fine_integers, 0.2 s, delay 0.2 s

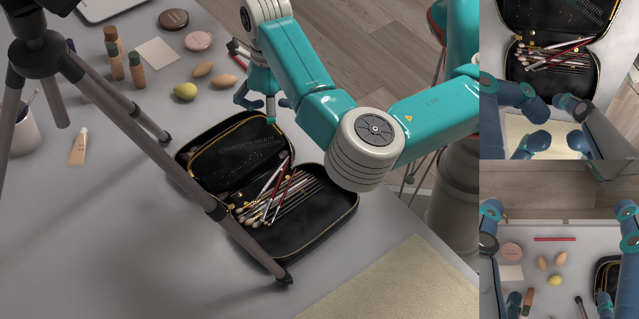R 477 -77 247, 0 0 -100, 0 100 0, 126, tips 0 -73 123, 72 0 123, 0 72 123, -72 0 123. L 431 302 205, -4 9 -99, 18 -98 -10, 6, tips 0 0 123, 19 0 91, 0 -20 91, -19 0 91. Camera 262 1191 1175, 16 -62 -77, -98 -20 -5
47698,-7698,24719,14,-31406,6,12610,0,-7253,12323,7236,0,12329,0,7235,12329,-7235,0,12329,43149,30155,20527,-30320,-2858,500,623,0,10,12309,1943,0,9092,0,-1953,9070,-1942,0,9092

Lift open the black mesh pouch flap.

47695,-7711,24718,18,-31406,-4,12610,0,-7253,12323,7235,0,12329,0,7235,12329,-7235,0,12329,48619,22579,17482,-29159,-5248,850,586,0,20,12370,1899,0,9110,0,-1927,9098,-1898,0,9111
